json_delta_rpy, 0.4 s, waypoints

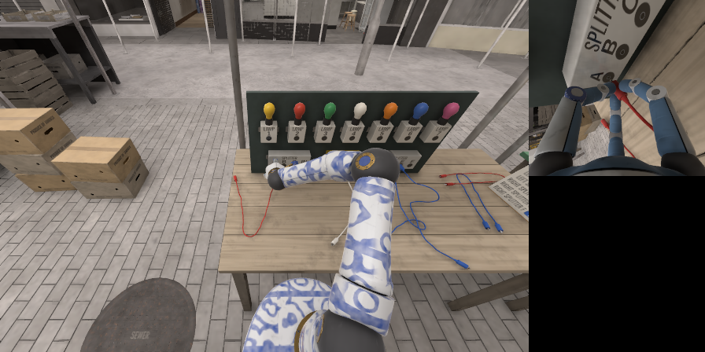R 710 104 108, 81 0 -59, -59 3 -81, 10, tips 0 -10 144, 13 5 146, -14 5 146. Base. Head 0 46. Camera 21 151 774, 70 0 -72, 0 -100 0

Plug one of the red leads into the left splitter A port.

{"arm": {"position": {"x": 2.3, "y": -0.3, "z": 1.1}, "rotation": {"roll": 0.0, "pitch": -0.5, "yaw": -0.4}, "grip": 0.00, "thumb": {"thumb_x": 0.0, "thumb_y": 2.2, "thumb_z": -1.1}, "index": {"index_x": -10.0, "index_y": -2.0, "index_z": -4.2}, "middle": {"middle_x": 11.0, "middle_y": -3.0, "middle_z": -4.8}}, "base": {"forward": 0.0, "left": 0.2, "turn_left": 0.0}}
